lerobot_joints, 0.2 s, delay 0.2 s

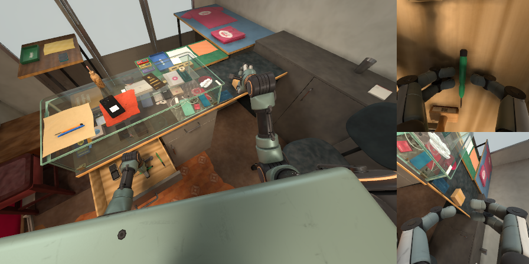R joints 17 12 119 0 -78 25, 630 -319 466, 84 -17 -52, 47 -28 84, 22, tips 0 -20 130, 12 19 131, -12 19 131. L joints 4 5 67 4 -70 22, 421 277 1, 2 1 -100, -92 -40 -3, 24, tips 0 21 130, 12 -20 130, -12 -20 130. Torso joints 808. Base. Camera 121 -13 877, 51 -10 -85, -19 -98 0
{"right_j1.pos": 16.5, "right_j2.pos": 12.4, "right_j3.pos": 118.8, "right_j4.pos": -0.4, "right_j5.pos": -78.0, "right_j6.pos": 24.8, "right_grip.pos": 18, "right_thumb_x.pos": 0.0, "right_thumb_y.pos": -20.3, "right_thumb_z.pos": 129.7, "right_index_x.pos": 11.5, "right_index_y.pos": 19.0, "right_index_z.pos": 130.9, "right_middle_x.pos": -11.5, "right_middle_y.pos": 19.3, "right_middle_z.pos": 130.7, "left_j1.pos": 4.2, "left_j2.pos": 4.6, "left_j3.pos": 67.3, "left_j4.pos": 4.3, "left_j5.pos": -70.1, "left_j6.pos": 21.7, "left_grip.pos": 19, "left_thumb_x.pos": 0.0, "left_thumb_y.pos": 21.0, "left_thumb_z.pos": 129.6, "left_index_x.pos": 11.5, "left_index_y.pos": -20.3, "left_index_z.pos": 130.4, "left_middle_x.pos": -11.5, "left_middle_y.pos": -20.2, "left_middle_z.pos": 130.4, "t1.pos": 807.8, "forward.pos": 0.0, "left.pos": 0.0, "turn_left.pos": 0.0}

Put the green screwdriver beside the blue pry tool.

{"right_j1.pos": 16.6, "right_j2.pos": 12.3, "right_j3.pos": 118.7, "right_j4.pos": -0.4, "right_j5.pos": -78.0, "right_j6.pos": 24.7, "right_grip.pos": 18, "right_thumb_x.pos": 0.0, "right_thumb_y.pos": -20.2, "right_thumb_z.pos": 129.7, "right_index_x.pos": 11.5, "right_index_y.pos": 19.0, "right_index_z.pos": 131.0, "right_middle_x.pos": -11.5, "right_middle_y.pos": 19.8, "right_middle_z.pos": 130.8, "left_j1.pos": 4.6, "left_j2.pos": 4.5, "left_j3.pos": 66.2, "left_j4.pos": 4.3, "left_j5.pos": -69.4, "left_j6.pos": 21.7, "left_grip.pos": 11, "left_thumb_x.pos": 0.0, "left_thumb_y.pos": 15.0, "left_thumb_z.pos": 129.5, "left_index_x.pos": 11.5, "left_index_y.pos": -15.3, "left_index_z.pos": 130.4, "left_middle_x.pos": -11.5, "left_middle_y.pos": -15.3, "left_middle_z.pos": 130.4, "t1.pos": 807.7, "forward.pos": 0.0, "left.pos": 0.0, "turn_left.pos": 0.0}
